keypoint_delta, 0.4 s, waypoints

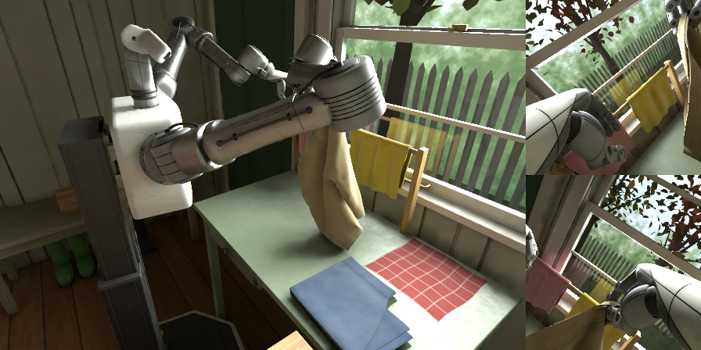R 234 253 1024, 20 93 31, 69 -36 63, 0, tips 19 51 131, 28 62 137, 5 58 135, -11 53 131. L 109 327 1221, 24 97 1, -93 24 -28, 24, tips 15 -31 135, 25 -71 136, 7 -71 135, -11 -71 131. Base. Camera 1598, -1 46 89, 100 2 0

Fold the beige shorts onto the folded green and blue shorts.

R495497500501499502501499502t504530482i492473488m500489494r500500500 L464495545492500473505500474t500503500i500497500m499497500r500497500 B500500500
